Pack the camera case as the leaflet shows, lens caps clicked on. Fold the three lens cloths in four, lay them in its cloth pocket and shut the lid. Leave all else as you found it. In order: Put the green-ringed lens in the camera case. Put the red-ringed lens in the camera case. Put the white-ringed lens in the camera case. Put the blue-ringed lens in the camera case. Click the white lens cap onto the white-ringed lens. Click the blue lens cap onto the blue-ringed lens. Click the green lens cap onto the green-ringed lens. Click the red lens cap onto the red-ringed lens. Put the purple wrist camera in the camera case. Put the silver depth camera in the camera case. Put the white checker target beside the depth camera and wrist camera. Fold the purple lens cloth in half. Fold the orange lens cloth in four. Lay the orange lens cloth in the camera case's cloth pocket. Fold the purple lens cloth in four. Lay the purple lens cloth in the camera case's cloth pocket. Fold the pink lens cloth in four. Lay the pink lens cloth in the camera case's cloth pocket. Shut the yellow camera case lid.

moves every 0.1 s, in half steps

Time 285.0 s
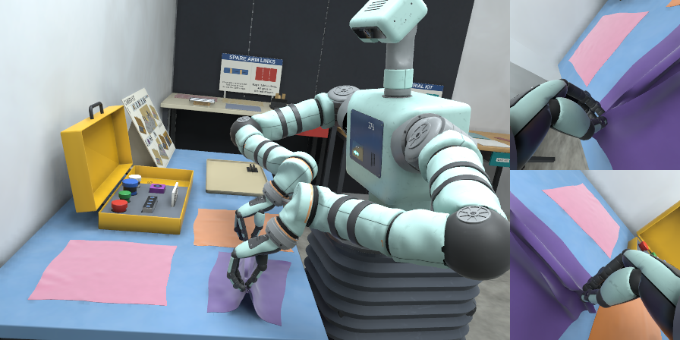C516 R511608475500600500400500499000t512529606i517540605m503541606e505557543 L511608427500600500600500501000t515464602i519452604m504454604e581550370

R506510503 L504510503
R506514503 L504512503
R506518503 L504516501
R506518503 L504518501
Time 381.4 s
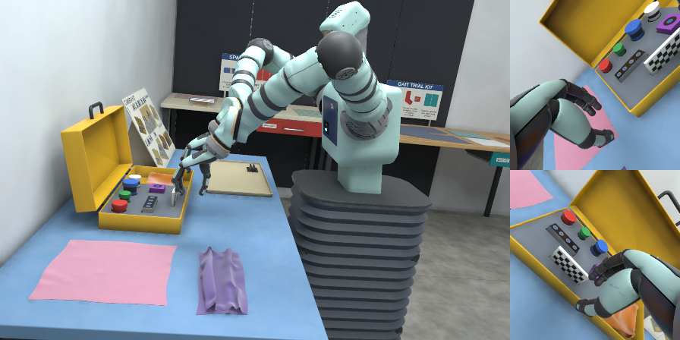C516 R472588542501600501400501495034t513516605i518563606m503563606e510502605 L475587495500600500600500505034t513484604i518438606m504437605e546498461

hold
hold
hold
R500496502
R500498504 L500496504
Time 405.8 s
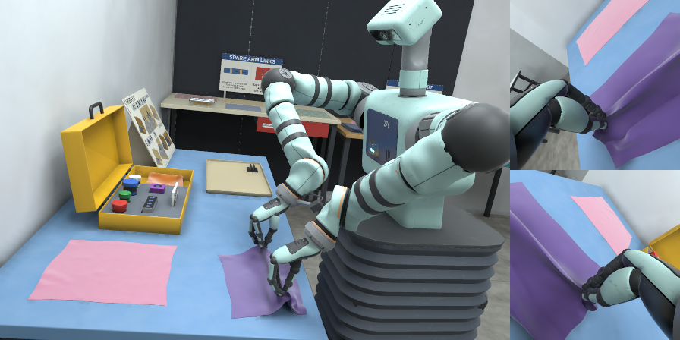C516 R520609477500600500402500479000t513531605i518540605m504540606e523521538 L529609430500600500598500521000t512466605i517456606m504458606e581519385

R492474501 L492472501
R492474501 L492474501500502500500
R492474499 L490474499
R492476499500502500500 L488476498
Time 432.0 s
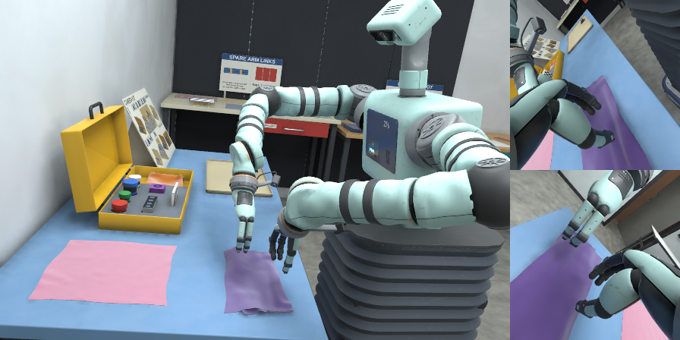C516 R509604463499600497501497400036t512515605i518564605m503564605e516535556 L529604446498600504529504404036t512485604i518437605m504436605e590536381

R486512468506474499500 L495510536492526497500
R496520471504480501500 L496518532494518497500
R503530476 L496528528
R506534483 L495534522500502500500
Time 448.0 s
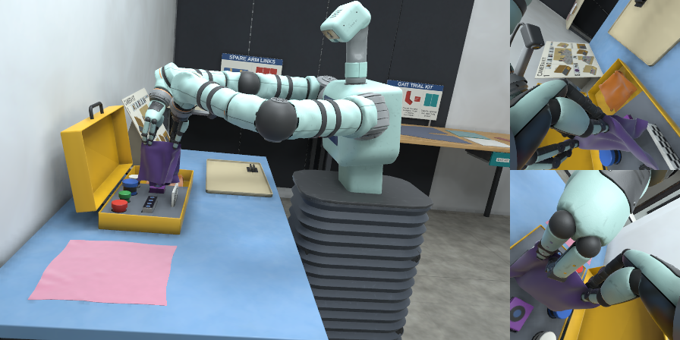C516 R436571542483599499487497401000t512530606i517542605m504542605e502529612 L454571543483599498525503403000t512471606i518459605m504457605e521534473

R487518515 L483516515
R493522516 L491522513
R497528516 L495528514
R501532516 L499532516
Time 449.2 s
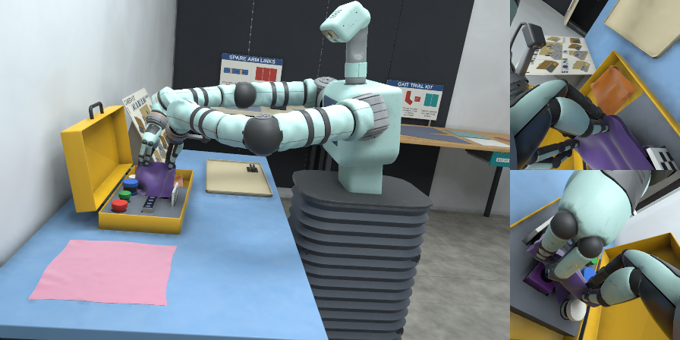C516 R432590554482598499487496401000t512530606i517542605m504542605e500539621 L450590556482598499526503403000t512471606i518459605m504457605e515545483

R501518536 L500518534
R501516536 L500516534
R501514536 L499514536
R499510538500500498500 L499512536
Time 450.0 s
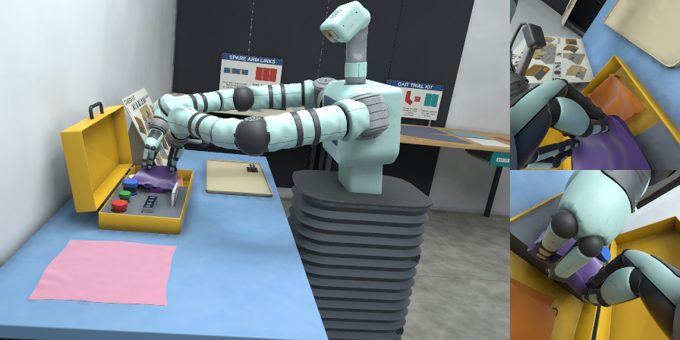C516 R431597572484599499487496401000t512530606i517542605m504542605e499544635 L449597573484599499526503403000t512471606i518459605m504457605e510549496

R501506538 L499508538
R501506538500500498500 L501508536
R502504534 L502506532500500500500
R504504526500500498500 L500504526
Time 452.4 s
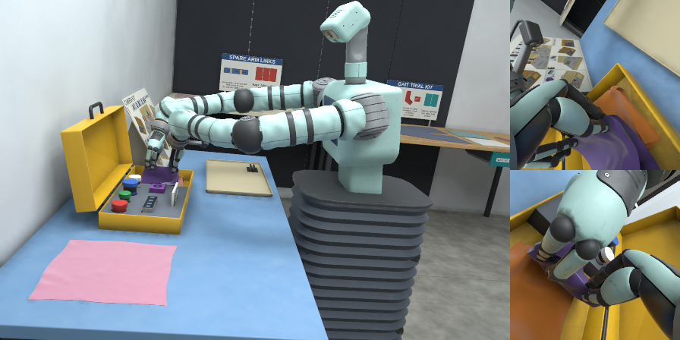C516 R430602585486599499487497401000t512530606i517542605m504542605e500547644 L448602586486599499525502403000t512471606i518459605m504457605e508551510

R502508522 L503508520
R502508522500500498500 L501508520
R502510522 L500510522500500498500
R502510522 L500508522
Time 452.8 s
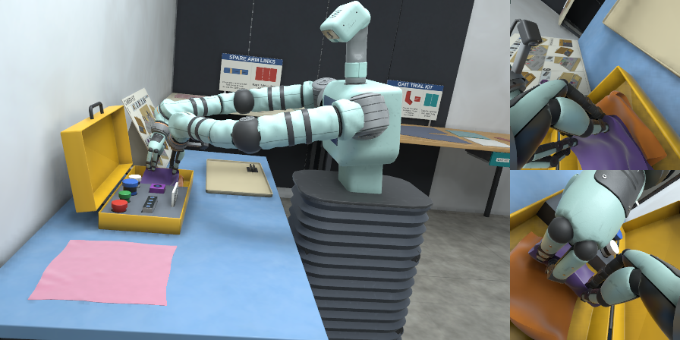C516 R430605590488599499487498401000t512530606i517542605m504542605e500548645 L448605591488599499525502403000t512471606i518459605m504457605e508553516

R502508522 L502508522
R502508522500502498500 L503508520
R503508520 L501508520500498500500
R503508520 L501508520
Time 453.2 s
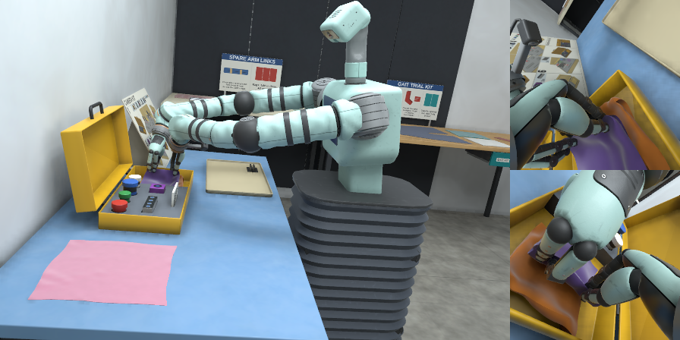C516 R429607595488599499486498401000t512530606i517542605m504542605e501550647 L447608596488599499526502403000t512471606i518459605m504457605e508554522

R503508520 L503506520502500500500
R503506516500500498500 L503506516
R503504512 L503504512500500500500
R503502508 L503502508
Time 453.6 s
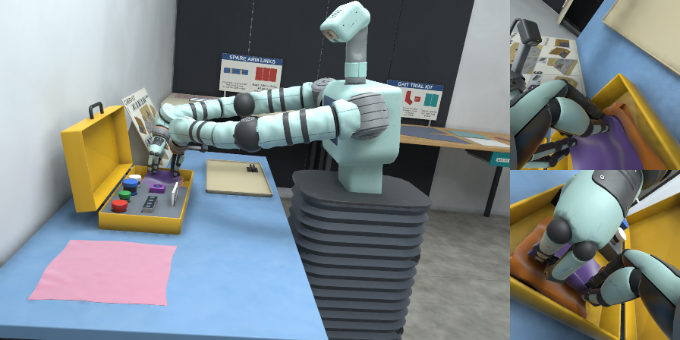C516 R429610599489599499486498401000t512530606i517542605m504542605e501551648 L447610600489599499526502403000t512471606i518459605m504457605e509555528

R506500504502500500500 L502498504
L502496500500500500500
L504496498
hold
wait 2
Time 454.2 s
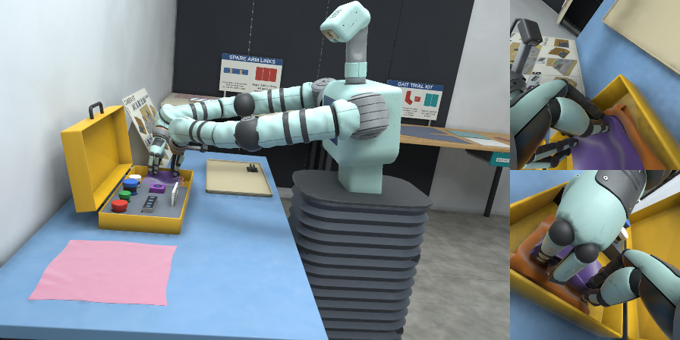C516 R429610599490599500486498401000t512530606i517542605m504542605e501551648 L447610600489599499526502403000t512471606i518459605m504457605e509554529

hold
R504494498
L506496496
hold
hold
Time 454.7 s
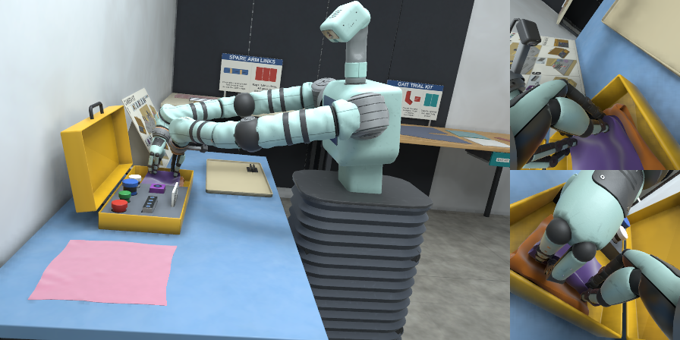C516 R429610599490599500486498401000t512530606i517542605m504542605e501551648 L447610600489599499526502403000t512471606i518459605m504457605e509555528

hold
Rt502518494i500491497m500496498 Lt502482494i499508497m500504498
R504494498t501509497i501500499m499502499 L504494500t502491497i500499500m500498499
R504494498500498502500t501499498i501509500m499509499 L504492500t501501499i500490501m500492500
R506494498t500495499i500513501m500510500 Lt501504499i500491500m500490500
Rt500493499i500512499m500509500 L502494498502500498500t501506499i500487499m500491500
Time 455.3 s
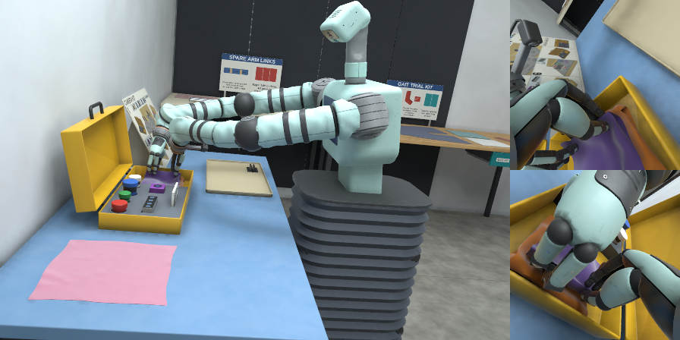C516 R429610599489599500487498401010t513528604i518550606m504551605e501551648 L447610600489599499526502403009t513472605i517452605m503449605e509554529

Rt500495500i500507499m500504500 Li500492500m500496500
Ri500502500m500501500 Lt500502500i500496500
hold
Ri500499500
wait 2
R504490500 L504492498
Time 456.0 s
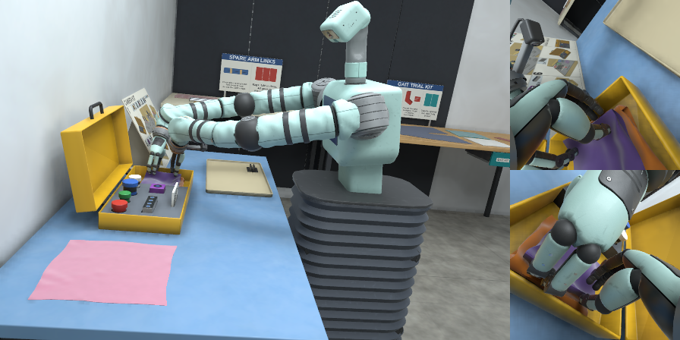C516 R429610599489599500487498401016t513524604i518553605m504554605e501551649 L447609601490599500526503403016t513475604i517446605m503446605e509554529

R504484500 L506488498498500502500
R504480502498500500500 L506482498
R504476502 L506476500
R504470502500502498500 L504470500
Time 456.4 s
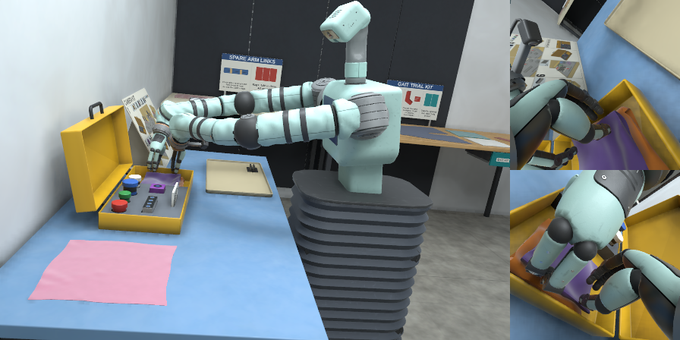C516 R429607600489599499487497401016t513524604i518553605m504554605e501550650 L447607601489599499526502403016t513475604i517446605m503446605e508553528

R504466500 L504466498
R504464496 L504464494
R504464494 L505464492
R504468494 L505468492
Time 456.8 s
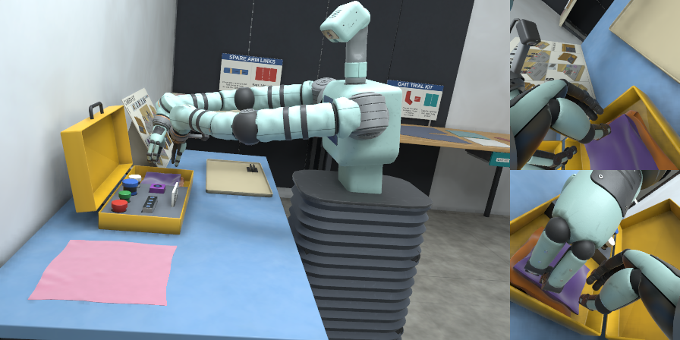C516 R429599599490599499486498401016t513524604i518553605m504554605e501546652 L447599600489599499526502403016t513475604i517446605m503446605e507549525

R504474496e496484496 L504474496
R504480496 L502480496
R504482496 L504484496
hold
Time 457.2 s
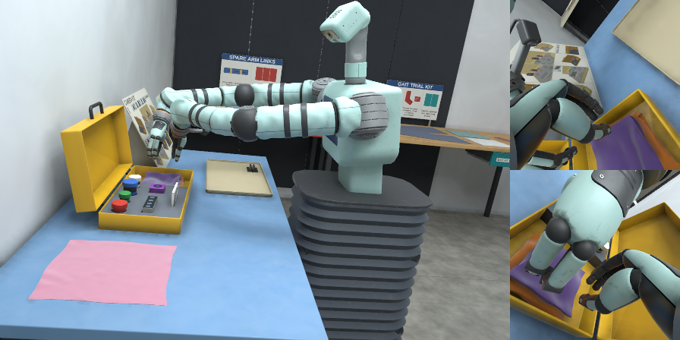C516 R429595599490599499486498401016t513524604i518553605m504554605e500543653 L448595600489599499526502403016t513475604i517446605m503446605e506547524

hold
hold
Le498486506
Le496464506
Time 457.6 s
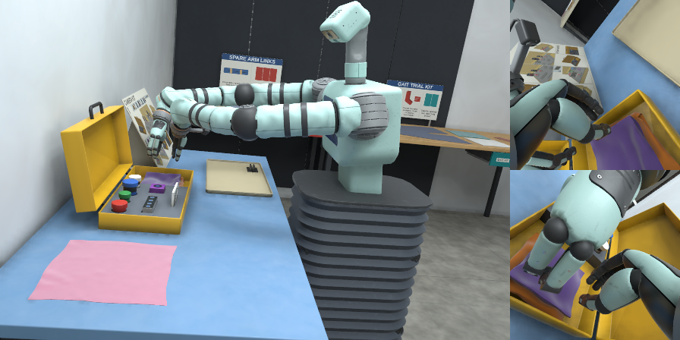C516 R429595599490599499486498401016t513524604i518553605m504554605e501543653 L448595600489599499526502403016t513475604i517446605m503446605e506545524

Le495454508
Le495454512
Le497456516
Le501458520
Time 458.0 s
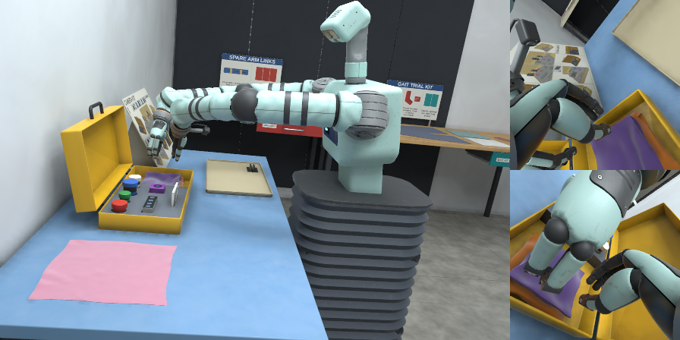C516 R429595599490599499486498401016t513524604i518553605m504554605e501543653 L448595600489599499526502403016t513475604i517446605m503446605e505534525

Le502462522
Le504466524
L504496498500500500500e504472526
Le506476528
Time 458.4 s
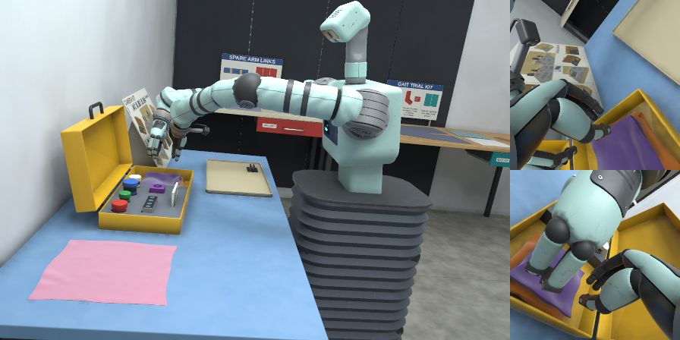C516 R429595599490599499486498401016t513524604i518553605m504554605e501543653 L447595599489599499526502403016t513475604i517446605m503446605e506525530

Rt500497500i500504500m500504500 Lt500503500i500497500m500497500e508480527
R506492496500502500500t500492500i500509500m500509500 L509492491500496500500t500508500i500492500m500491500
R512490495500506500500m500508500 L512490479500492500500t500508500m500492500
R517486491500510500500 L516486467500488498500
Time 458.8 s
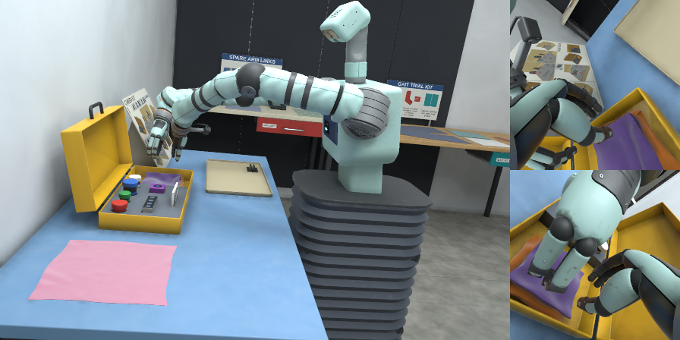C516 R430594598490599499485497401027t513520604i518559605m504559605e501542654 L448595598488599498528502404026t513480605i517441605m503441605e507518531

R521482489500512498500 L519482457500486496500
R525478486500516496500 L524478446502482496500
R529476484500518496500 L527476436500478496500
R531476484500518496500 L527476434500476496500
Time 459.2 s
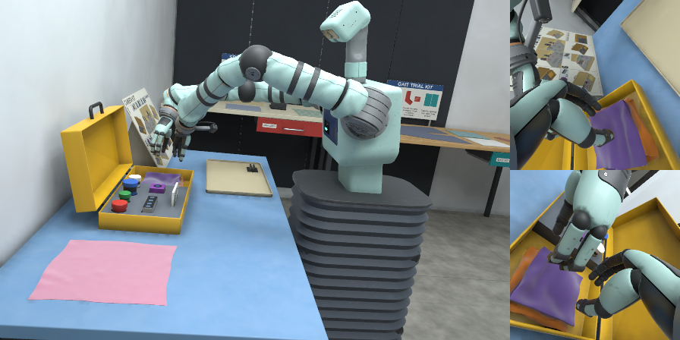C516 R434591596492600500474498404033t513517604i518562605m503562605e502538660 L452591588491600498540502408032t513483604i517438605m503438605e509506523

R531476484500518496500 L527476434500476494500
R529478482500520496500 L523480435500476494500
R527484480500520496500 L520484437500476496500
R524488478500524498500 L516486439500474496500
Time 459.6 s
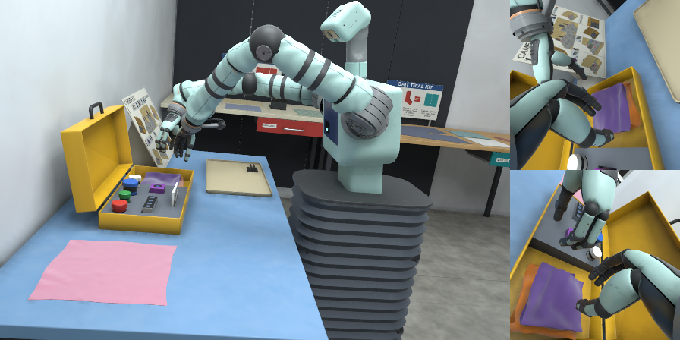C516 R441587592495600502458500409033t513517604i518562605m503562605e503531663 L457587571495600498559501419033t513483604i517438605m503438605e514495516

R524488474500528500500 L512488441500474498500
R524492474498530500500e497464488 L510492443500474498500
R522496473498530498500e495464480 L508496444500472498500
R520496473498530498500e496472478 L506498448500474500500
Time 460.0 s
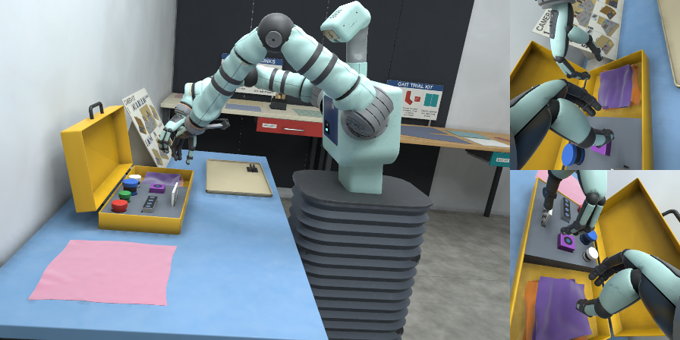C516 R445586587496600502441499420033t513517604i518562605m504562605e503523661 L459586560496600498572501431033t513483604i517438605m503438605e518488514

R518498473498528500500 L505498452500476500500e507492486
R518500471498528500500 L506500450500476500500e504500470
R520498469500530498500 L506500444500472498500e504502466
R522498470500532498500 L506500442502472498500
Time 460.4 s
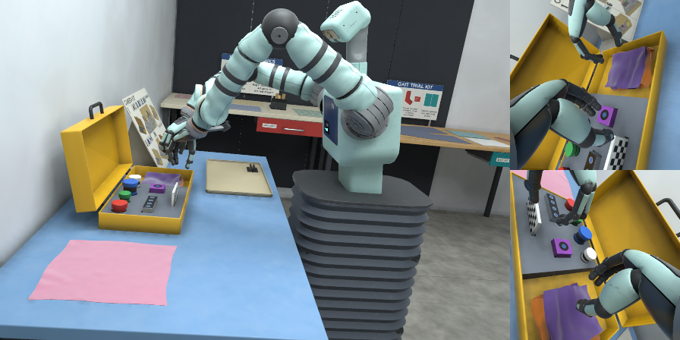C516 R449586580497600502422499437033t513517604i518562605m504562605e502518656 L459586547497600498586501449033t513483604i517438605m503438605e520487507

R520500469498532500500 L506500444502474498500
R520500469498532500500 L506500444500472498500e506504470
R520498471498532500500 L506500446500472500500
R520498471498532500500 L506500446500474500500
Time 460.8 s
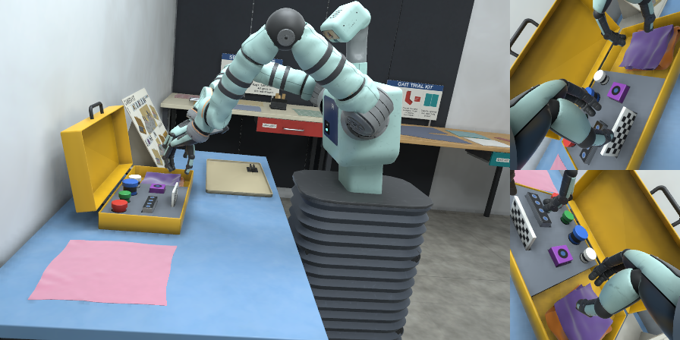C516 R453587573498600501409499458033t513517604i518562605m504562605e500516648 L460587534498600499595501468033t513483604i517438605m503438605e522487498

R520500469498532500500 L504500446500472500500e506508470
R520500469500532498500 L506500446502472500500e508508467
R520498471500530498500 L506500446502474498500e508508471
R520500475498528500500 L503500452500476498500e508510472
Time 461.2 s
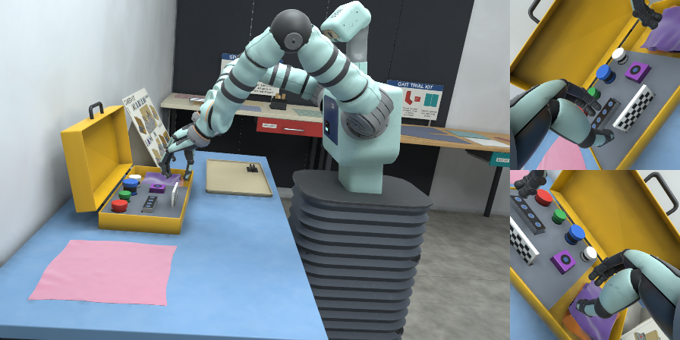C516 R457587567499600501402500478033t513517604i518562605m504562605e500515637 L461587524499600500599501486033t513483604i517438605m503438605e525488490

R516500479498524500500 L503500460500478500500e506514472
R513498485500518500500 L504498470500484500500e506512476
R511496489500512500500 L503496480500490500500e503510482
R506498494500508500500 L503498490500494500500
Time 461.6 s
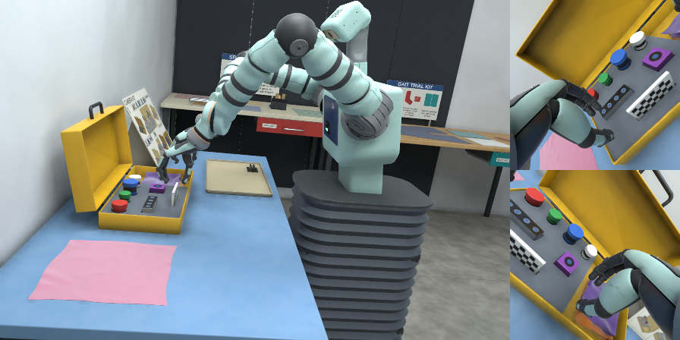C516 R459588562500600500400500495033t513517604i518562605m504562605e500514630 L461588515500600501600500501033t513483604i517438605m503438605e527490484

hold
hold
L502496502
hold
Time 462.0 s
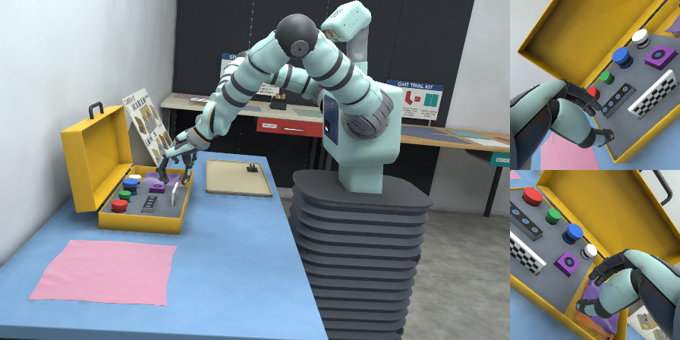C516 R460588562500600500400500497033t513517604i518562605m504562605e500514629 L461588514500600500600500503033t513483604i517438605m503438605e527491484

hold
hold
R502498504 L502496504
hold
hold
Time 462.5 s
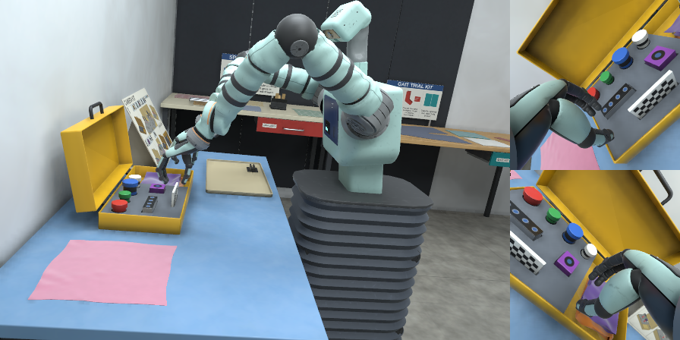C516 R460588562500600500400500497033t513517604i518562605m504562605e500514629 L461588514500600500600500503033t513483604i517438605m503438605e527491484

hold
L502498502 B500501500
B500508501
B500518502
B500530503
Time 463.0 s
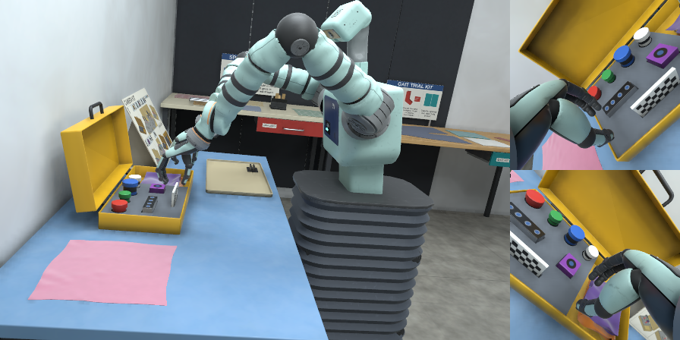C516 R460588559500600499400500497033t513517604i518562605m504562605e500514625 L461587512500600500600500503033t513483604i517438605m503438605e527491480

B500540505
B500549507
B500556507
B500561507
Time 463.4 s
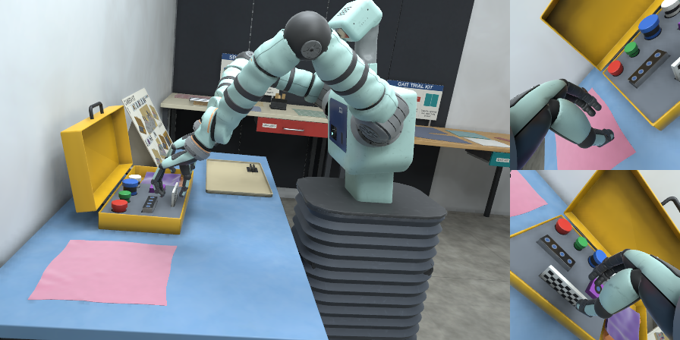C516 R462588534500600500400500495033t513517604i518562605m504562605e501514602 L464588487500600500600500505033t513483604i517438605m503438605e530491458

B500563508
B500563508
B500561508
B500558507
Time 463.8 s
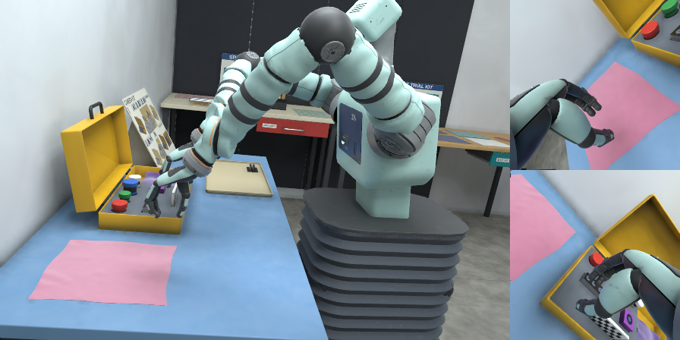C516 R464588506500600500400500493033t513517604i518562605m504562605e502514572 L467588459500600501600500507033t513483604i517438605m503438605e535491428

B500552506
B500544506
B500534505
B500523503
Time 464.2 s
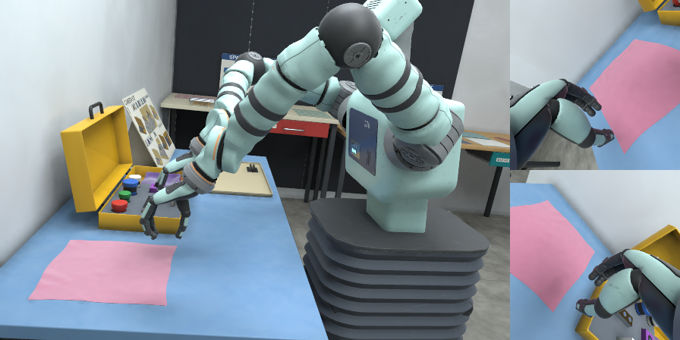C516 R467588480500600501400500491033t513517604i518562605m504562605e503514551 L471588433500600501600500509033t513483604i517438605m503438605e539490408

B500512501
hold
hold
hold
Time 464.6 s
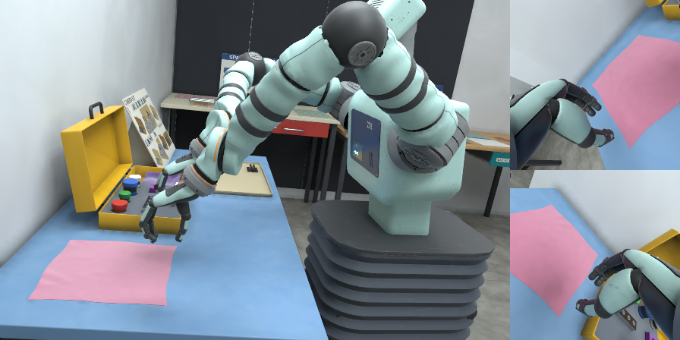C516 R467588478500600500400500491033t513517604i518562605m504562605e504514548 L472588431500600500600500509033t513483604i517438605m503438605e539490405

hold
hold
hold
hold
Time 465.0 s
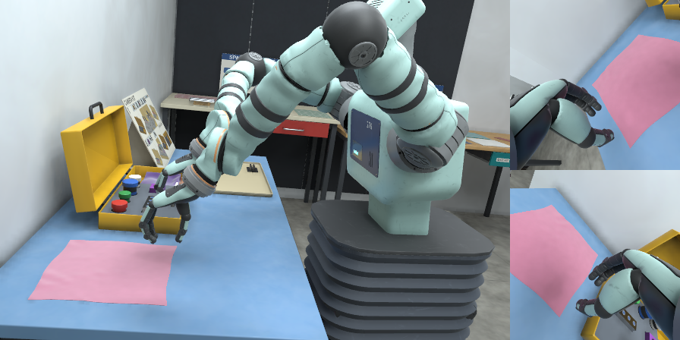C516 R468588477500600500400500491033t513517604i518562605m504562605e504514548 L472588430500600501600500509033t513483604i517438605m503438605e539491404

hold
R495502503 L495500503
R488508500 L488506500e488518498
R480512499 L480514499e485530492
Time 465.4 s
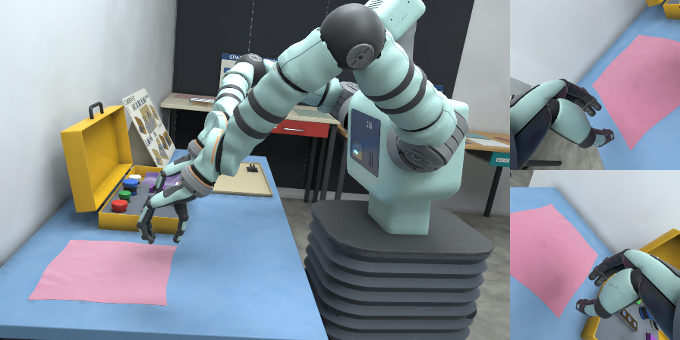C516 R467589478500600500400500491033t513517604i518562605m504562605e503515547 L471588430500600500600500509033t513483604i517438605m503438605e538492404

R474516500 L474518500e480536495
R467524502 L467522502e476542499
R462528501 L462526501e473546502
R458528500 L458528498e473548504
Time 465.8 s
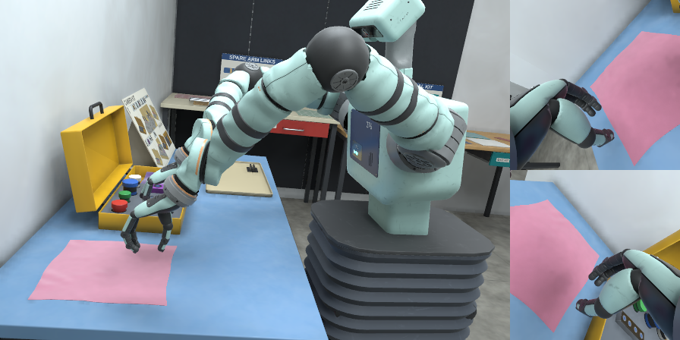C516 R458595477500600500400500491033t513517604i518562605m504562605e503521546 L463594430500600500600500509033t513483604i517438605m503438605e534501404

R458528500 L458528498e471552506
R460526499 L458526500
R460528499 L460528501e477554509
R460530501 L460530499e477564505
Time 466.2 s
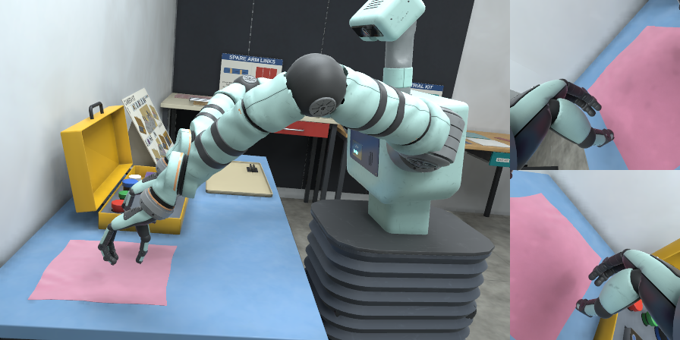C516 R448602477500600500400500491033t513517604i518562605m504562605e503530542 L453602430500600500600500509033t513483604i517438605m503438605e528511406

R460530501 L460530499498500502500e476562513
R466534499 L464532499e480560513
R474536500 L472536500
R482536502 L484536500
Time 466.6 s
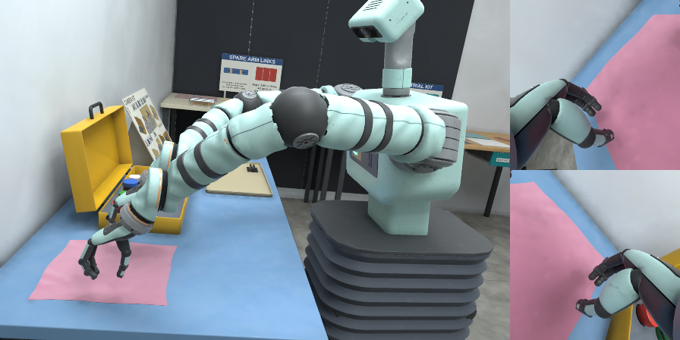C516 R440610476500600500400500491033t513517604i518562605m504562605e505539536 L444610429501600500600499509033t513483604i517438605m503438605e524523408

R490530501 L490530501
R498524502 L496522501
R500516502 L500514502
R501506504 L500506502
